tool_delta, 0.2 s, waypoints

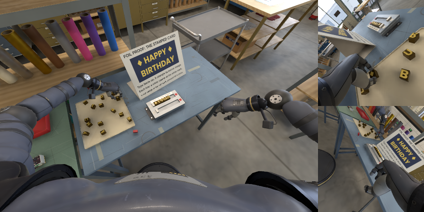R 311 543 272, -5 100 1, -93 -5 37, 21, tips 15 22 125, 15 72 126, 7 43 74, -10 40 66, -21 39 59. L -275 648 465, 5 100 2, -93 5 -36, 10, tips 15 -30 124, 16 -64 125, 6 -44 71, -10 -40 63, -21 -40 56. Base. Camera 676, 0 85 52, 100 0 0

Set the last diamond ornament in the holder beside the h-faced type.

R500500500500500500501t500500500i500500500m500500500r500500500l500500500 L500499477500500500490t502482494i502517494m500500498r500500498l501499498 B500500500
